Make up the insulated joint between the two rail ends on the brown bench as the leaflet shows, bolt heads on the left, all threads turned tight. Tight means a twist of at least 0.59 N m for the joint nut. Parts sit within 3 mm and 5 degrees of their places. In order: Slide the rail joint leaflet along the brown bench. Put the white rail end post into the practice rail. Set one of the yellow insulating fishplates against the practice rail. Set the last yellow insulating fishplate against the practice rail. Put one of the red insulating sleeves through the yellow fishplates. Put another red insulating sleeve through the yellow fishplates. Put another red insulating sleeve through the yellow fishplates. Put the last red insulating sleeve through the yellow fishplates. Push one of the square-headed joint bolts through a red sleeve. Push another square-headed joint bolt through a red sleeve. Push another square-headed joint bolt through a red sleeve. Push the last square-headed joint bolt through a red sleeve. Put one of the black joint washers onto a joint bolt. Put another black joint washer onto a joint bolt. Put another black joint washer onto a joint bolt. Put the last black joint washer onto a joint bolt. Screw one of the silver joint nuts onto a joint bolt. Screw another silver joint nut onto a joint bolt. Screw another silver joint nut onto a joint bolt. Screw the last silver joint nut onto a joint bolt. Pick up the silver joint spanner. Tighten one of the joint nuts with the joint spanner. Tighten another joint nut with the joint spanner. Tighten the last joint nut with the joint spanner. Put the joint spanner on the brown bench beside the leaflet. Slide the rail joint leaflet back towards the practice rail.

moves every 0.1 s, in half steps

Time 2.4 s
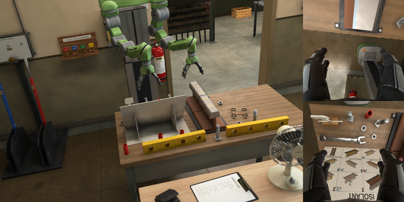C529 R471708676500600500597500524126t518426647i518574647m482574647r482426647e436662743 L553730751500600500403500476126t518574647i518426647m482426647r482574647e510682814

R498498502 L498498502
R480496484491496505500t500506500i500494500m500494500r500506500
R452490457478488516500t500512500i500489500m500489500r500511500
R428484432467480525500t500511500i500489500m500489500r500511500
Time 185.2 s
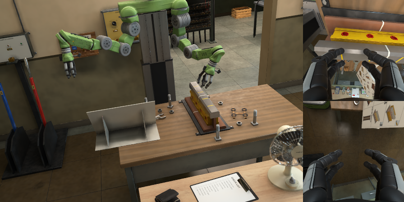C529 R343677683503598480517479404054t518465647i518535647m482535647r482465647e396646742 L562730705456589492523502403046t519532646i518469646m482469646r482531647e554692776

L379482488511484495500
L374496493514480499500
L376498498514476499500
L377500504510470503500
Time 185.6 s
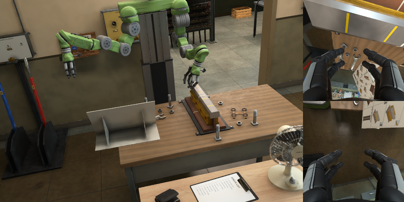C529 R343677683503598480517479404054t518465647i518535647m482535647r482465647e396645742 L537728703460591494536510407046t519532646i518469646m482469646r482531647e546692779

L376500512501464506500
L381498520491460511500
L391500527480460514500
L408510531474460517500
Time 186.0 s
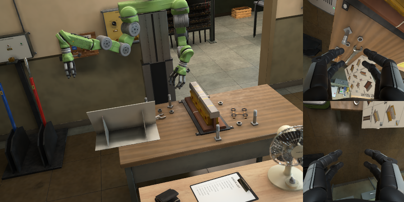C529 R343677683503598480517479404054t518465647i518535647m482535647r482465647e396645742 L513728705459589479559508420046t519531646i518469646m482469646r482531647e541698792

L425526531472462517500
L453544529470464519500
L477556528468468519500
L499564526468470519500
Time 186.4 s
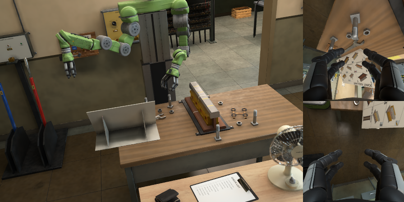C529 R343677683503598480517479404054t518465647i518535647m482535647r482465647e396645742 L502735710458577452577502436046t519531646i518469646m482469646r482531647e544705814

L511566527468472517500e534494604
L517574526470472517500
L518580524474476516500
L512578517483484510500
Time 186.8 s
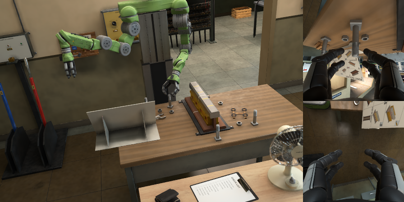C529 R343677683503598480517479404054t518465647i518535647m482535647r482465647e396645742 L504750714461561431587501451046t519531646i518469646m482469646r482531647e550704831

L507566509490492503500
L504542502
hold
L504502502
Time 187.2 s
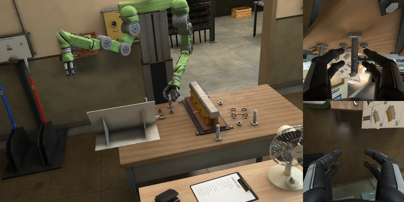C529 R343677683503598480517479404054t518465647i518535647m482535647r482465647e396645742 L504759714462557427589500454046t519531646i518469646m482469646r482531647e551706832

hold
hold
hold
hold
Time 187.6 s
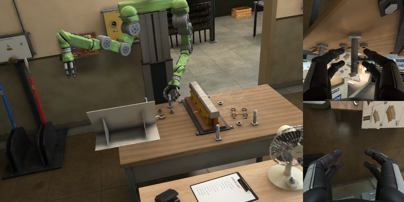C529 R343677683503598480517479404054t518465647i518535647m482535647r482465647e396645742 L504759715462557427589500454046t519531646i518469646m482469646r482531647e551706832

L504516498500502500500
L504532498500504500500
L504540498500504500500
L504536500
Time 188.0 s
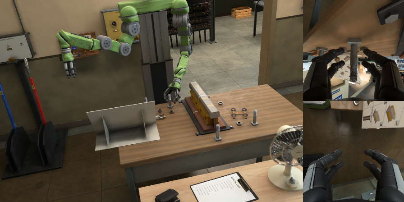C529 R343677683503598480517479404054t518465647i518535647m482535647r482465647e396645742 L505764714461557428588500452046t519531646i518469646m482469646r482531647e550707831

L504530500
L502524502
L502514504
hold
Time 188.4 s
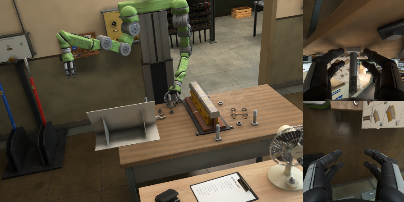C529 R343677683503598480517479404054t518465647i518535647m482535647r482465647e396645742 L505769714461558428588500452046t519531646i518469646m482469646r482531647e549708830

hold
Lt500498500i500503500m500502500r500496499
Lt500492500i500508500m500508500r500491499
L502500500t500488500i500512500m500512500r500487500
Lt500488500i500512500m500512500r500488500
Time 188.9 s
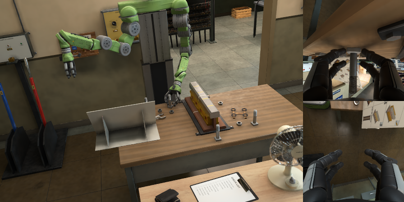C529 R343677683503598480517479404054t518465647i518535647m482535647r482465647e396645742 L505769714461558428588500452033t519524647i518476647m482475647r482524647e549708830

Lt500497500i500502500m500505500r500496500
Lt500487495i500521492m500516493r500484493
Lt500474487i500539479m500532482r500468481
Lt500465480i500549467m500541472r500460472
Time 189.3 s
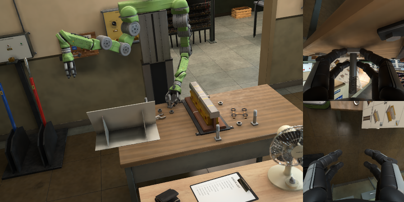C529 R343677683503598480517479404054t518465647i518535647m482535647r482465647e396645742 L505769714461558428588500452024t519520646i518480646m482485644r482514644e549709830

Lt500468482i500545471m500539474
Li500541472m500537475r500462474
hold
hold
L504466502
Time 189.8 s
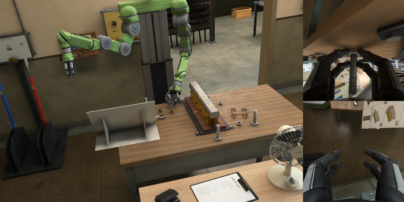C529 R343677683503598480517479404054t518465647i518535647m482535647r482465647e396645742 L505769714461558428588500452018t519517645i518483645m482487644r482514644e549709830

L506432501500502500500
L514402497505504492500
L524392498510504485500
L530388497514506479500
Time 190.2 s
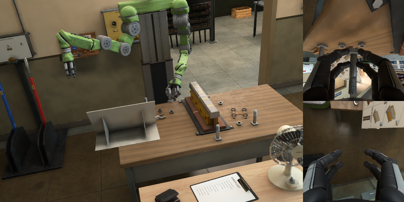C529 R343677683503598480517479404054t518465647i518535647m482535647r482465647e396645742 L507756714462561431587498450018t519517645i518483645m482487644r482514644e548705832

L533394495519508476500e482496464
L539400492521510472500
L547404493523510468500
L567412497526512464500
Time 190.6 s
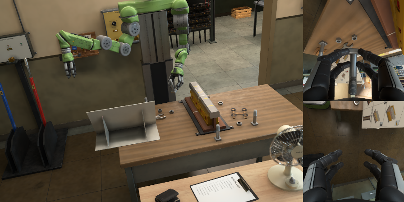C529 R343677683503598480517479404054t518465647i518535647m482535647r482465647e396645742 L515734713472578444582489444019t519517645i518483645m482487644r482514644e544703823

L587422499528512459500
L600444502529514455500
L604466504529514451500
L602484506529512451500
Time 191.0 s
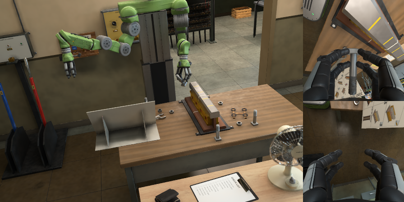C529 R343677683503598480517479404054t518465647i518535647m482535647r482465647e396645742 L534723714494593463571478433019t519517645i518483645m482487644r482514644e541698807

L596492506529510451500
L590496507529508451500
L588496507531508451500
L588498507531506453500
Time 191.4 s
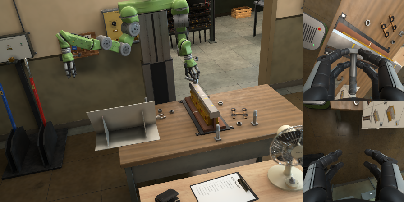C529 R343677683503598480517479404054t518465647i518535647m482535647r482465647e396645742 L551723715520596480559472425019t519517645i518483645m482487644r482514644e541695796

L592500509533504455500
L599502512534504457500
L609506515536504461500
L613518517533504467500
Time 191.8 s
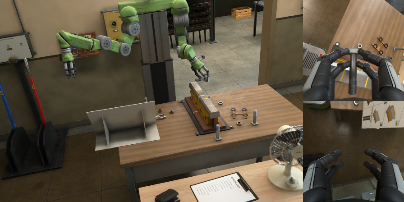C529 R343677683503598480517479404054t518465647i518535647m482535647r482465647e396645742 L574724717551586504547476415019t519517645i518483645m482487644r482514644e541696788

L612534521533504475500
L600560522528504485500
L586584523523504492500
L568602523518504498500
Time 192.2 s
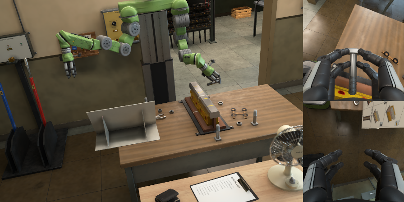C529 R344677683503598480517479404054t518465647i518535647m482535647r482465647e396645742 L595735722560577519543489411019t519517645i518483645m482487644r482514644e544703784

L554610524516504504500
L542616520514502505500
L537614516512502503500
L525598509
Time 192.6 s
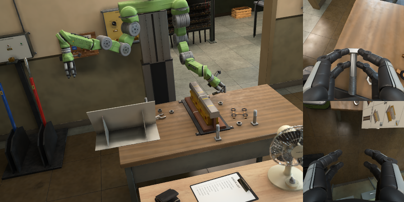C529 R343677683503598480517479404054t518465647i518535647m482535647r482465647e396645742 L604758725558576527543500410019t519517645i518483645m482487644r482514644e546708782

L512576505
L502542504
L500514504498502502500
hold
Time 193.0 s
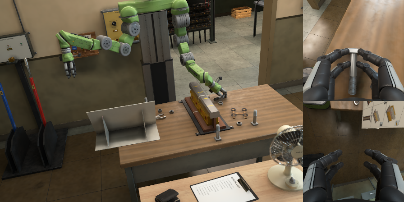C529 R343677683503598480517479404054t518465647i518535647m482535647r482465647e396645742 L606768726559576527542500409019t519517645i518482645m482487644r482514644e546710782

hold
L502500500500500500500
hold
hold
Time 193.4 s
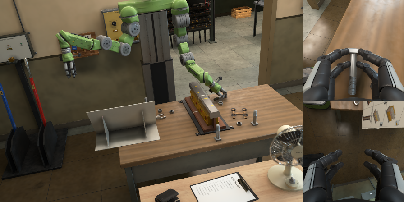C529 R343677683503598480517479404054t518465647i518535647m482535647r482465647e396645742 L606768725559576527542500409019t519517645i518482645m482487644r482514644e546710782

hold
hold
L502498502500500500500
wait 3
Lt500472484i500542473m500536476r500463475
Lt500480490i500531483m500526485r500473485
Lt500498498i500508496m500503498r500497498
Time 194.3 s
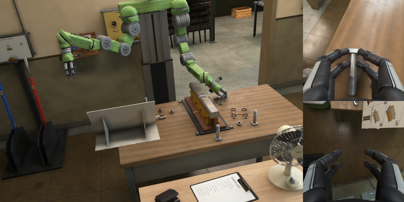C529 R343677683503598480517479404054t518465647i518535647m482535647r482465647e396645742 L606768726559576527542500409019t519517645i518482645m482487644r482514644e546710782

L500500502t500512502i500489501m500485503r500515503
Lt500514502i500486502m500482503r500518503
Lt500513502i500484502m500481502r500518502
L502500502t500505501i500493501m500492501r500507501
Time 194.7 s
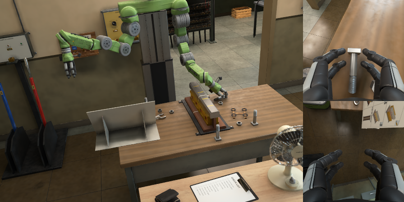C529 R343677683503598480517479404054t518465647i518535647m482535647r482465647e396645742 L606768725559576527542500409040t519529646i518473646m482473646r482528647e546710782

Lt500501500m500498500r500501500
Lm500501500
Lt500499500i500501500
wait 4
L502500502498500504500
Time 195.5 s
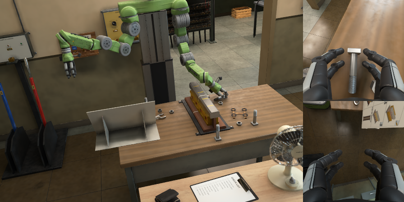C529 R343677683503598480517479404054t518465647i518535647m482535647r482465647e396645742 L606768725559576527542500409046t519531647i518469647m482468647r482531647e546710782

L503502506490500523500
L507506509481500544500
L511506507476500554500
L512506505474500556500
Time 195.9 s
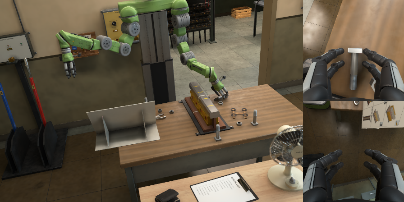C529 R343677683503598480517479404054t518465647i518535647m482535647r482465647e396645742 L606769726539590518542501409046t519531647i518469647m482468646r482531647e548709784

L510510505475500552500
L510512505477500546500
L508508505487500531500
hold
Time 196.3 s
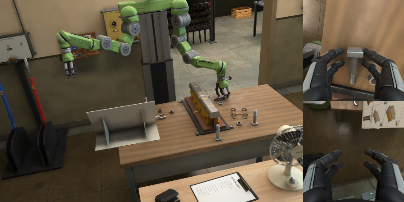C529 R343677683503598480517479404054t518465647i518535647m482535647r482465647e396645742 L607772726509600504542500409046t519531647i518469647m482468646r482531647e553707784

hold
hold
hold
Lt500494500i500506500m500505500r500494500
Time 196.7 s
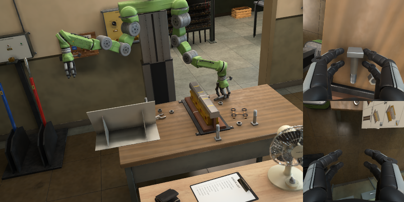C529 R343677683503598480517479404054t518465647i518535647m482535647r482465647e396645742 L607772726508600504541501409046t519531647i518469647m482468646r482531647e554707784

Lt500489500i500511500m500511500r500489500
Lt500488500i500512500m500512500r500488500
Lt500503500i500511500m500512500r500489500
L500500502t500487495i500519493m500516494r500484494
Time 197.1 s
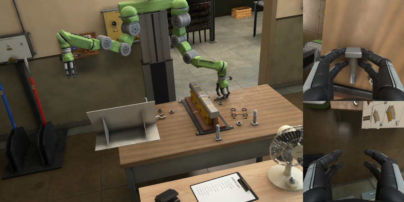C529 R343677683503598480517479404054t518465647i518535647m482535647r482465647e396645742 L607771726508600504542501409033t519525648i518476648m482480647r482519647e554707784

Lt500473487i500537480m500530483r500469482
Lt500461479i500546469m500538473r500459471
Lt500463480m500536476r500462474
Lr500463476
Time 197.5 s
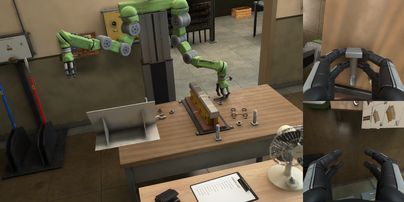C529 R344677683503598480517479404054t518465647i518535647m482535647r482465647e396645742 L607772726508600504542501409029t519523646i518478646m482487643r482514644e554707784

Lm500535477
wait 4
L502496502
hold
hold
hold
R530512503498494498500t500506500i500494500m500494500r500506500e514524503 L502494502i500547469m500535478r500464477e500498498
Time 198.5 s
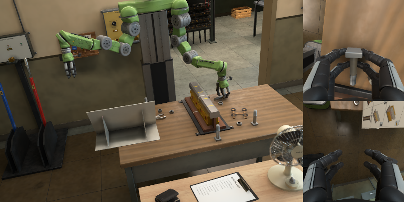C529 R343677683503598480517479404054t518465647i518535647m482535647r482465647e396645742 L607772726508600504542501409029t519523646i518478646m482487643r482514644e554707784

R560528502495486493500t500511500i500489500m500488500r500512500e531540511 L502490502
R587544497489478489500t500512500i500488500m500487500r500513500e542554520 L502486502e502498498
R600548490483474486500t500512500i500488500m500487499r500513499 L502484502
R606554485480472484500t500510500i500488500m500494499r500506499 L502482502
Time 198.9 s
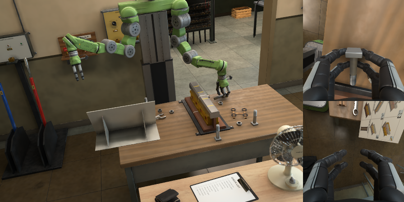C529 R359685682512596474528471408029t518478647i518523647m482522647r482478647e403656746 L607770727508600504542501409029t519523646i518478646m482487643r482514644e553707784

R608556481478472484500t500505500i500495500m500494500r500506500 L500480500
R608556481479472488500t500503500i500495500m500495500r500505500 L500480500
R608556481479470492500t500506498i500491497m500490497r500509497 L498480502
R612552485482466498500t500501500i500498500m500498500r500502500 L498476502
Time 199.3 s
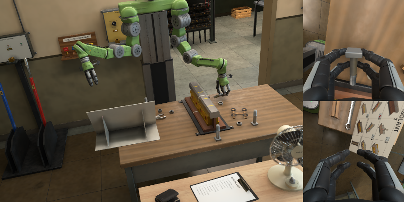C529 R381696677525590463543456421013t518486646i518514646m482514646r482485646e414669752 L607766726508600504542500409029t519523646i518478646m482487643r482514644e553706784

R613550491487462505500 L496476502
R617546498493458511500t500498501 L496474498
R617546500497454514500 L492476499
R616544502498448516500 L490476497498504502500
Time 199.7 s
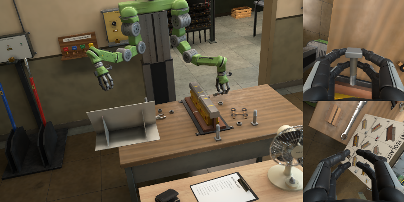C529 R405706676529589466566456439013t518485647i518515647m482515647r482485647e426678757 L606762726508600504541501409029t519523646i518478646m482487643r482514644e553704784

R614544503501442514500 L486478497498506504500i500547468m500534479r500465478
R614544505503436512500 L484478496500508504500
R612544507505430511500 L482480496500510504500
R614544509501428506500 L482484494500510504500
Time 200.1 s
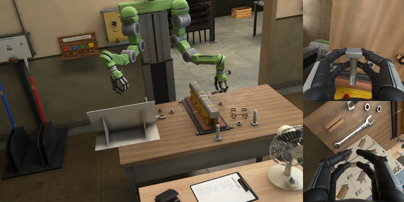C529 R425714676531593478587463468014t518485647i518515647m482515647r482485647e434682757 L603758725506600503537501407029t519523646i518478646m482487643r482514644e552703784

R613544513500428504500 L481486494500510504500
R612542521496430504500 L481486494500510504500
R612540527492432501500 L478486496499512506500
R611540533486436499500 L478486496497512506500
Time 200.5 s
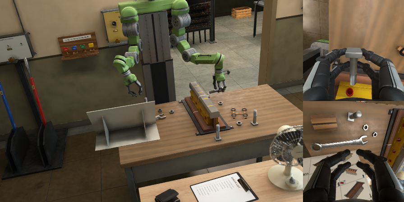C529 R452724680534594495592468521014t518485647i518515647m482515647r482485647e440687758 L599756723504600502529501404029t519523646i518478646m482487643r482514644e552702784

R609542537482438496500 L478488496498510504500
R606542541478440496500 L477490494498510504500
R604542543477440492500 L477492494500508504500
R604546543473440487500 L477496494500508504500
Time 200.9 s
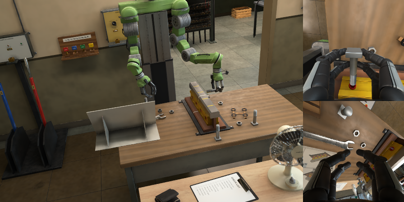C529 R474733688538593497573472563014t518485647i518515647m482515647r482485647e445695764 L594754722501600501522501403029t519523646i518478646m482487643r482514644e551702785

R602546542472438483500 L478500496
R602548544472438481500 L480504496500504502500
R600548544472440479500 L482504498i500547467r500465479
R600550544474442479500 L484506498
